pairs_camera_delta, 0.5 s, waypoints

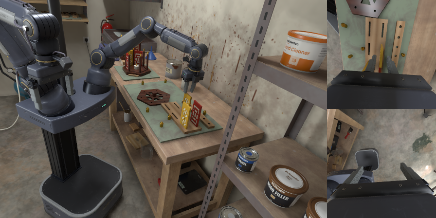R -355 -36 694, -10 85 51, -46 42 -79, 110. L 136 -101 1146, -15 77 61, 90 -14 40, 30. Base. Camera 1546, 10 -85 -51

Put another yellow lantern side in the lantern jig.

R: position x=+0 y=+0 z=+0 rotation rx=+0.0 ry=+0.0 rz=+0.0 | L: position x=-5 y=+42 z=+26 | base forward=+0 left=+0 turn_left=+0.0
